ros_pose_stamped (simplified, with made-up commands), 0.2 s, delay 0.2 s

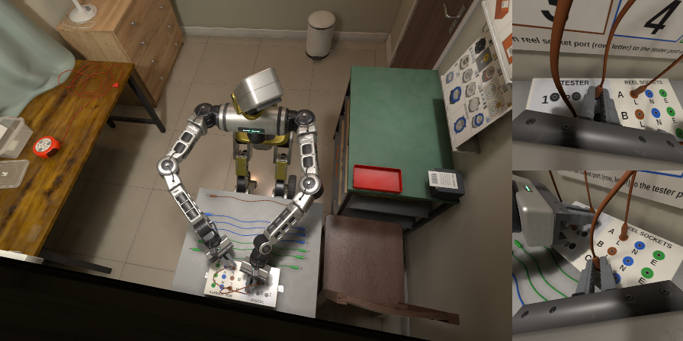R 649 -15 66, 52 57 -63, 74 -67 0, 11. L 727 73 65, 75 -20 -63, -26 -97 0, 11. Base. Camera 797 219 1265, -44 -15 -88, -16 98 -9
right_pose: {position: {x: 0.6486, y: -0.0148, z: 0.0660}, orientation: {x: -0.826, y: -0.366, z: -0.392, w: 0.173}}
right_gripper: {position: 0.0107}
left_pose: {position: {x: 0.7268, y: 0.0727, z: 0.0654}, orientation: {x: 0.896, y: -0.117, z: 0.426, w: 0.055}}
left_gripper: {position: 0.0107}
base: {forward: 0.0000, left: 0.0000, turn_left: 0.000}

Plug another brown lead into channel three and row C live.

right_pose: {position: {x: 0.6487, y: -0.0147, z: 0.0525}, orientation: {x: -0.829, y: -0.367, z: -0.385, w: 0.172}}
right_gripper: {position: 0.0000}
left_pose: {position: {x: 0.7274, y: 0.0728, z: 0.0519}, orientation: {x: 0.899, y: -0.117, z: 0.420, w: 0.054}}
left_gripper: {position: 0.0000}
base: {forward: 0.0001, left: 0.0000, turn_left: 0.000}
